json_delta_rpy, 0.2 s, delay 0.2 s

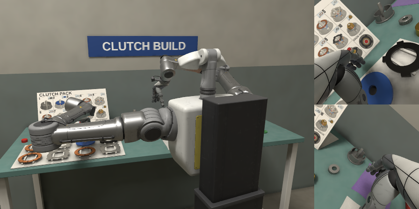R 562 16 213, 0 0 -100, 100 0 0, 104, tips 9 -10 133, 25 112 135, 7 113 135, -11 113 131. L 584 442 56, 1 0 -100, -94 34 -1, 104, tips 8 18 129, 25 -122 129, 6 -122 130, -11 -122 127. Base. Camera -757 542 564, 90 -36 -25, -37 -93 0

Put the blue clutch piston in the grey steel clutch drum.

{"left": {"position": {"x": -1.5, "y": 0.4, "z": -2.0}, "rotation": {"roll": 0.1, "pitch": 0.1, "yaw": -5.8}, "thumb": {"thumb_x": 0.6, "thumb_y": -1.1, "thumb_z": -0.4}}}
